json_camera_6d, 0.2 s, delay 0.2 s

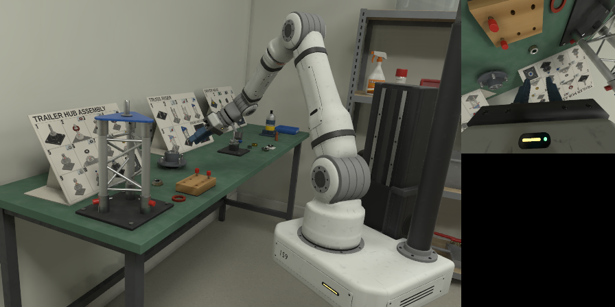R -129 -50 1362, -81 55 19, -31 -14 -94, 32. Base. Camera 490, 7 -96 -26
{"arm": {"position": [-0.129, -0.050, 1.362], "rotation": [0.495, 0.821, -0.285, -0.313, -0.137, -0.940], "gripper": 0.032}, "base": [0.000, 0.000, 0.000]}

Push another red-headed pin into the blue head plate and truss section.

{"arm": {"position": [-0.108, -0.002, 1.397], "rotation": [0.477, 0.878, -0.051, -0.356, 0.139, -0.924], "gripper": 0.032}, "base": [0.000, 0.000, 0.000]}
